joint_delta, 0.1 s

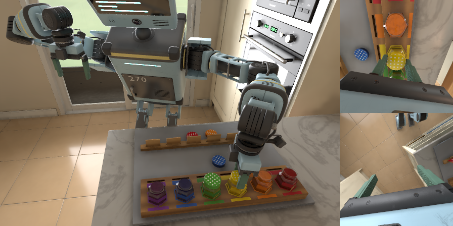R joints 156 53 -89 123 -55 102 -106, 360 -222 255, 0 0 -100, 0 100 0, 110. L joints 129 50 -97 68 95 -93 -68, 606 425 97, 0 1 -100, 100 8 0, 48. Torso joints 369. Base. Camera 1033 298 608, -80 -16 -58, -19 98 0

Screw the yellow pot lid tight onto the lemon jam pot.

R500501500500500500500500 L500501500504498501492490 B500500500
